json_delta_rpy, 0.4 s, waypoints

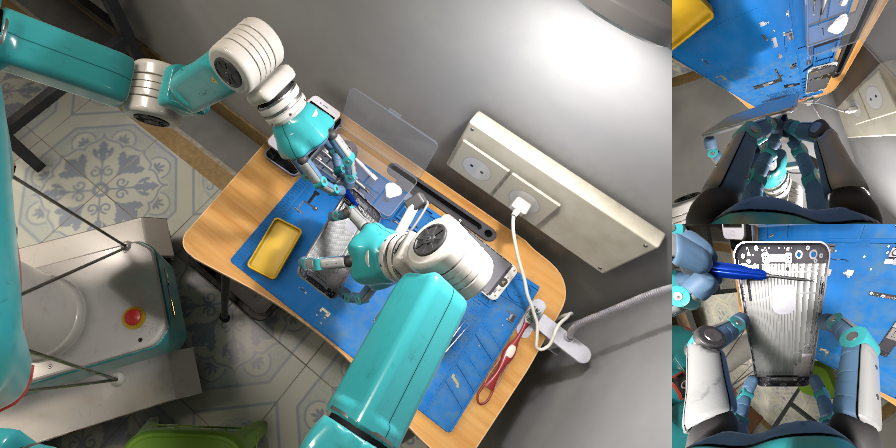R 571 -142 130, -39 41 -82, -12 -91 -40, 96, tips 0 -55 124, 53 0 124, 0 54 123, -56 0 124. L 598 -51 166, 40 -62 -67, 54 75 -37, 4, tips 0 8 122, 9 0 123, 0 -9 123, -10 0 123. Base. Camera 474 -329 785, 15 33 -93, 95 -30 5

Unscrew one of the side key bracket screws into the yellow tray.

{"right": {"position": {"x": 0.0, "y": 0.0, "z": 0.1}, "grip": 0.64, "thumb": {"thumb_x": 0.0, "thumb_y": 15.8, "thumb_z": -0.2}, "index": {"index_x": -27.0, "index_y": 0.0, "index_z": -3.0}, "middle": {"middle_x": 0.0, "middle_y": -29.0, "middle_z": -3.0}, "ring": {"ring_x": 28.9, "ring_y": 0.0, "ring_z": -2.0}}, "left": {"position": {"x": 0.0, "y": 0.3, "z": 2.7}, "rotation": {"roll": 0.0, "pitch": -0.1, "yaw": -0.1}, "grip": 0.00, "thumb": {"thumb_x": 0.0, "thumb_y": -7.3, "thumb_z": -4.1}, "index": {"index_x": -12.1, "index_y": 3.0, "index_z": -7.1}, "middle": {"middle_x": 1.0, "middle_y": 11.3, "middle_z": -6.3}, "ring": {"ring_x": 13.2, "ring_y": 3.0, "ring_z": -7.0}}}
